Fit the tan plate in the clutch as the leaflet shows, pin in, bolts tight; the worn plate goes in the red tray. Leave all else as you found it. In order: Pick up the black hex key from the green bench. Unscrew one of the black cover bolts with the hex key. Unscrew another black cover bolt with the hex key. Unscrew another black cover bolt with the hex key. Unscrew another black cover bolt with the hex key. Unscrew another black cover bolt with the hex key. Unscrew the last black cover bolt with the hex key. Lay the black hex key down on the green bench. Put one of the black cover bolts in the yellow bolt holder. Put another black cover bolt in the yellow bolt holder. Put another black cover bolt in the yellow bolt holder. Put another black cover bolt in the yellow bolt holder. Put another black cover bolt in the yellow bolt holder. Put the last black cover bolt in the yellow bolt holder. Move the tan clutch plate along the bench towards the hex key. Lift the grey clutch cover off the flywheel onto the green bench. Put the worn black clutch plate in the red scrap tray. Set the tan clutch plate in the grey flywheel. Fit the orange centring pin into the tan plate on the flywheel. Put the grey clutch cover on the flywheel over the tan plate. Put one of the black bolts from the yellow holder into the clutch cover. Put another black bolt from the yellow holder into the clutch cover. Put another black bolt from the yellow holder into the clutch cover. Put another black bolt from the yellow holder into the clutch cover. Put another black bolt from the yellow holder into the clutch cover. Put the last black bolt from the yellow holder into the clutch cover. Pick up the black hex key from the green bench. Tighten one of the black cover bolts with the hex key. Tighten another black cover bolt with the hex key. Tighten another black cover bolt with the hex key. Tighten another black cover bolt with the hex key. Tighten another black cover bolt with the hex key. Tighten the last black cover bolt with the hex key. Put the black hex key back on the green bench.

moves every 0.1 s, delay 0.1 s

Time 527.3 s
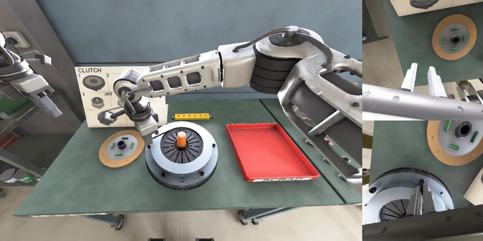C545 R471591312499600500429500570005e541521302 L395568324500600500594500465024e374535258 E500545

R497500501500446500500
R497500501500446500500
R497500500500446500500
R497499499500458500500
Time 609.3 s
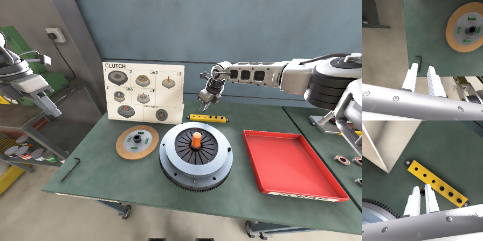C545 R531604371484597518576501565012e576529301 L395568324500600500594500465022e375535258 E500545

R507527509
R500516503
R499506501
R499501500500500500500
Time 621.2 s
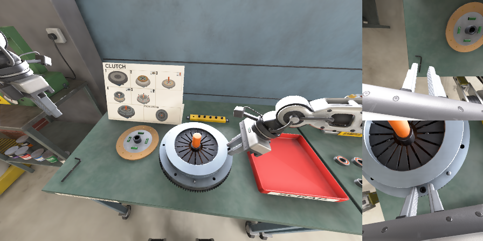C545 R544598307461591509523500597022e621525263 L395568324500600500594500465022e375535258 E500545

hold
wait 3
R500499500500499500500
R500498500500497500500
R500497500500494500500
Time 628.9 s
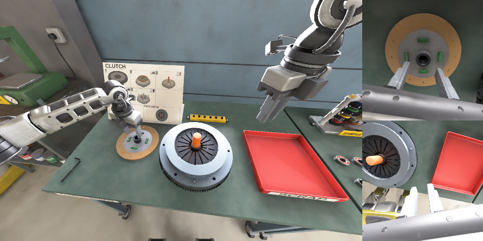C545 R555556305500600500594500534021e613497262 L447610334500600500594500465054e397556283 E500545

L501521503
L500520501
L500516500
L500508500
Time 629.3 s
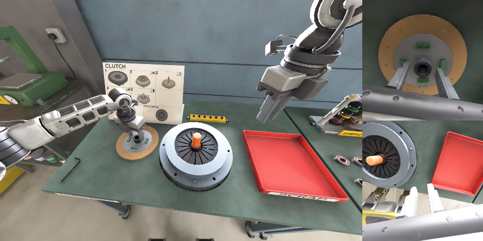C545 R555556305500600500594500534021e613497262 L447617335500600499594500465054e398559283 E500545

hold
L500500500
hold
L500500500500500501460
L500500500500500501460
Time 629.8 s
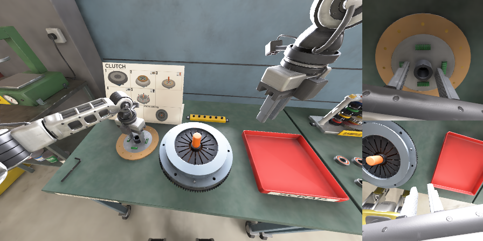C545 R555556305500600500594500534021e613497262 L447619335500600500594500465054e398560283 E500545

L501500500500500500460
L500500500500500500490
L500500500500500500490
L500500500500500500490
L500499500
L498491501
L494483501
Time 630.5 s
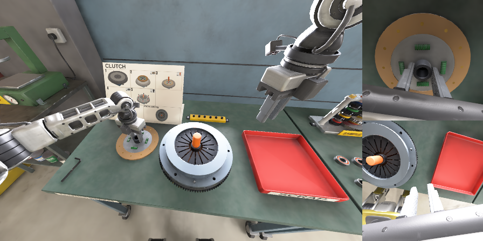C545 R555556305500600500594500534021e613497262 L447619335499600499594500465035e398559283 E500545

L482481504
L468483506
L458489508
L456494508
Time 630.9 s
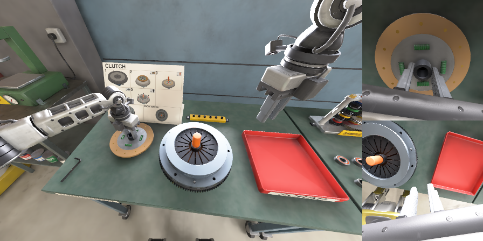C545 R555556305500600500594500534021e613497262 L437613337500600499594500465035e393555279 E500545

L456497507
L456497507
L456498507
L456498507
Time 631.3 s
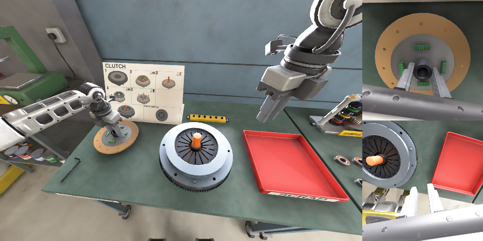C545 R555556305500600500594500534021e613497262 L418614340500600499594500465035e388553275 E500545

L459498507
L464500506
L478505504
L490509501
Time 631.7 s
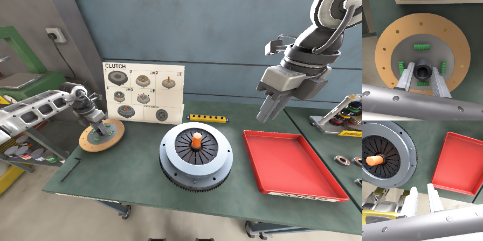C545 R555556305500600500594500534021e613497262 L401615343500600499594500465035e386552273 E500545

L498509500
L500507500
L501502500501500500500
hold
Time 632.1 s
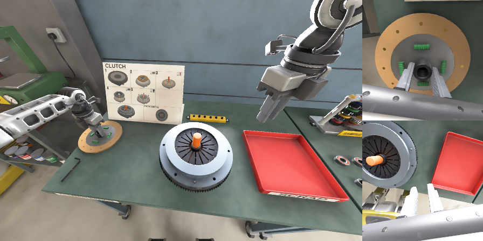C545 R555556305500600500594500534021e613497262 L399619344500600500594500465035e387553274 E500545

hold
L500497500
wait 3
R494508501500498500532 L500497500500500500519
R487518504500495500500 L500499500
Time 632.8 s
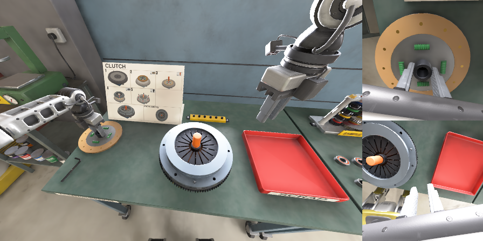C545 R555556305500600500594500534021e612497263 L399619344500600500594500465035e387553273 E500545

R478529507500493500500 L501494499
R471538508500491500500 L500490499
R469541509500489500500 L500485500
R471540509500490501500e474505531 L502485499
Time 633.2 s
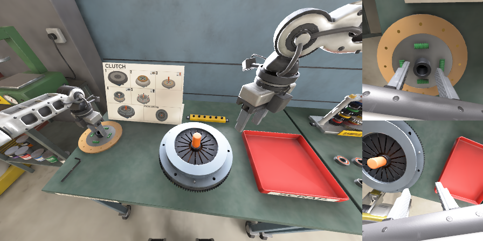C545 R544570308501600500589500545053e603498276 L399616344500600500594500465054e386552273 E500545

R479532506500493501500e480506523 L508488496500497500500
R488522503501496500500 L517491494500495500500
R496512501501498500500 L529490490500492500500
L539487486500489500500
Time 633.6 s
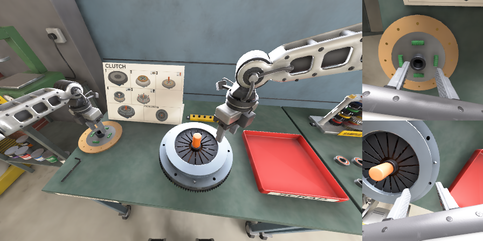C545 R536583310501600500584500554053e597501283 L405610342500600500595501470054e385551272 E500545

L545485484499487500500
L548484483499486500500
L550483483500485500500
L550483483500485500500
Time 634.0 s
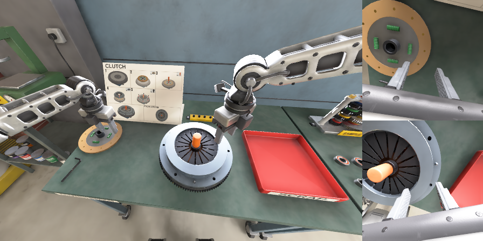C545 R536583310500600500584500554053e597501283 L425604335499600500599501490054e387551274 E500545

L550483483499485500500
L549483483499485500500
L549483483500486499500
L550482483500486499500e521496522
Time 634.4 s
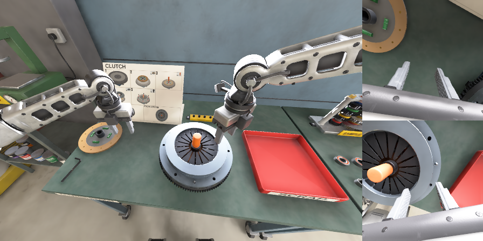C545 R536583310500600500584500554053e597501283 L444597328499600500600501509054e392552280 E500545

L550483482499485500500e523488525
L550483482499485500500e526483526
L549483483500485500500e529477526
L549483483500485500500e531480524
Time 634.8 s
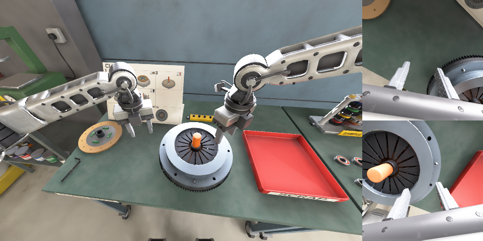C545 R536583310500600500584500554053e597501283 L466589320499600500595501530054e402548290 E500545

L546485484500486500500e532481521
L540488486500488500500e531485517
L529495490500491499500e525492511
L518501494499494499500e516499506
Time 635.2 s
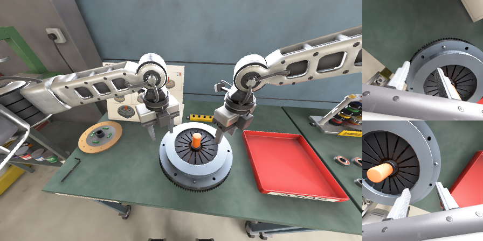C545 R536583310500600500584500554053e597501283 L486583313499600500587501549054e416539300 E500545

L508502497e506502502
L503501499
hold
hold
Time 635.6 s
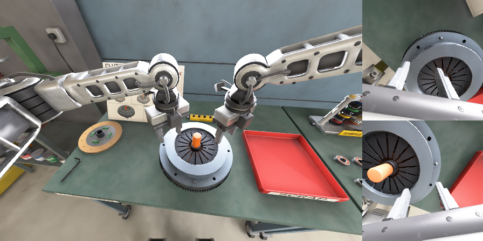C545 R536583310500600500584500554053e597501283 L491583311500600499584501554054e420539301 E500545

R499509501500500500522 L499509500501500500522
R499517501 L499518499
R499521500 L499522500
R500521500 L499521500
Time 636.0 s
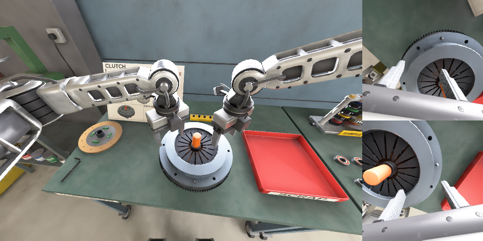C545 R536588311500600500584500554075e596503285 L491588311500600500584500554076e420543300 E500545

R500519500 L500518500
R500515500 L500515500
R500508500 L500508500
hold
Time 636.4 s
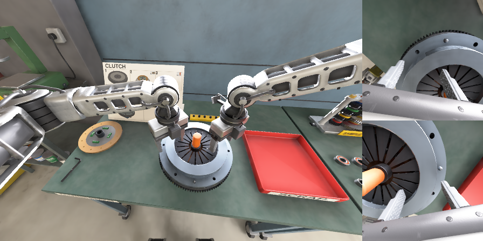C545 R536596311500600500584500554075e595506288 L490596311500600500584500554076e419546300 E500545

hold
R500500500500500501460 L500500499500500500460
R500500500500500501460 L500500500500500500460
R500500499500499500460 L500500500500500500460
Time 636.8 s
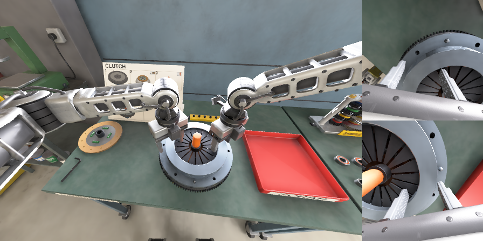C545 R537596311500600500585500553049e596507287 L490596311500600500585500553050e419546300 E500545

R498499498499498500490 L500500500500499500490
R498499497499497500490 L500500502500497500490
R498500497499496500490 L500500502500496500490
R498500496 L500500503500496500490
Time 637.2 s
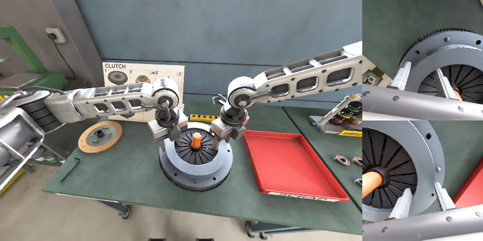C545 R537596311500600500586500551047e595507287 L490596310500600500586500551048e419546300 E500545

R499500495499494500500 L499500504501494500500
R500500493499492500500 L498500506501492500500
R501500491499491500500 L497500508501490500500
R502499490499490500500 L496499509501489500500
R502494489498490499500 L496494510
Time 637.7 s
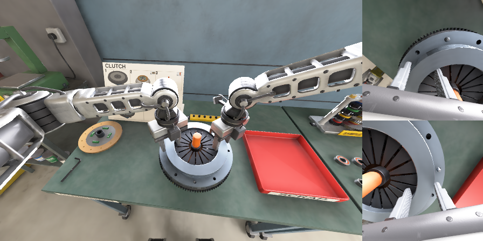C545 R537596311499600502586500552048e596507287 L490596310501600498586500551048e419546299 E500545

R502488489 L496488510
R502482490 L496482510
R502477490 L495476510
R502470490 L495467510
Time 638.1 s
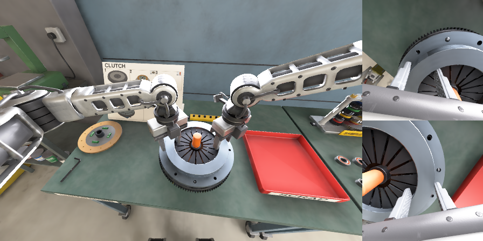C546 R537592311499600502585499553048e597504285 L491592310501600497585501552049e419544299 E500545

R502462490 L495459511
R500456490 L493453510e499463503
R496454489 L489452509e494460501
R483462487498491499500 L476459507e482464493
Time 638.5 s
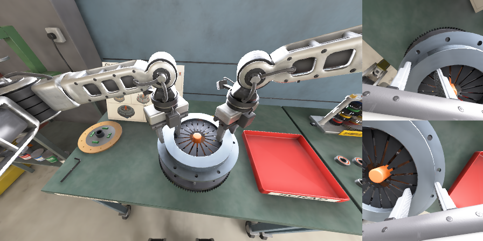C546 R536577311499600502585500553048e598498280 L490578310501600496586501552049e418533300 E500545

R469474484 L462471504e467473485
R460485482 L453483502e462485480
R458491482 L450489501
R458494482 L450491501
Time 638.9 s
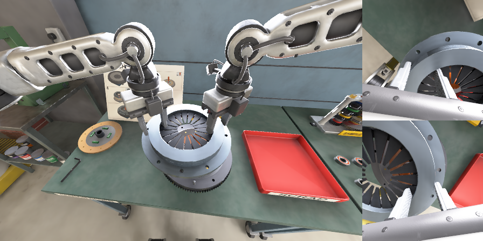C546 R522569308499600503585499553048e586492285 L476569307501600497586500552049e404527293 E500545

R458496481 L450493501
R458498481 L450495501
R458500481 L451498500
R460505481e458501509 L452502500
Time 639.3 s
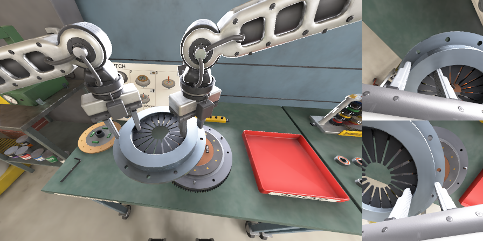C546 R503569305499600502585500553048e568491291 L457570304501600497586501552049e388529279 E500545

R461510481 L453507501
R462514481 L454511501
R463515482 L455513501
R463516482 L455513501
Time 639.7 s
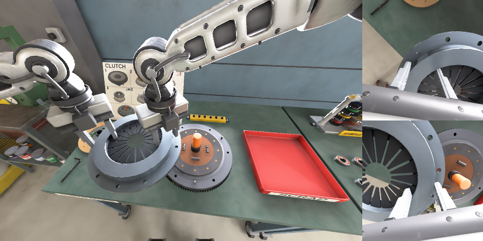C546 R485576302499600502585500553049e550494294 L439577301502600496585501552049e377532262 E500545

R464517481 L456514501
R468522482 L461519502
R475528483 L467524504
R485533486 L477530506
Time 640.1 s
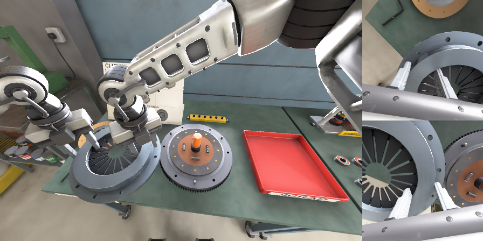C545 R469587299499600502585499553049e534503295 L423588298502600496585501552049e372534247 E500545

R493537487 L485534507
R498537487e494535509 L490534508504491502500
R499533488e500541511 L491530509
R500524488e504536509 L493521510
